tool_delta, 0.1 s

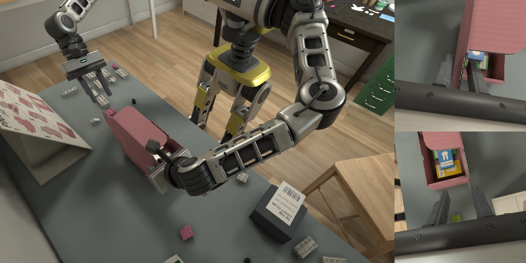R -276 477 505, 40 81 -44, -71 -3 -71, 38. L -87 535 295, -50 71 49, 70 0 71, 25. Base. Camera 699, 4 79 62, 100 -5 0

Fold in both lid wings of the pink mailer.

R494519492503507501500 L489500482500496500500 B500500500
